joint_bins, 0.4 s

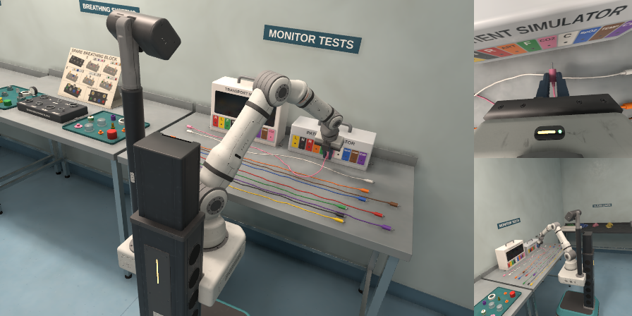R joints 30 30 92 16 37 -34, 643 -290 884, 41 -4 -91, -11 -99 -1, 13. Torso joints 351. Base. Camera -748 -417 1557, 82 32 -47, 40 -91 7

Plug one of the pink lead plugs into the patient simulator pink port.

128 134 121 134 132 112 0 128 128 128 128
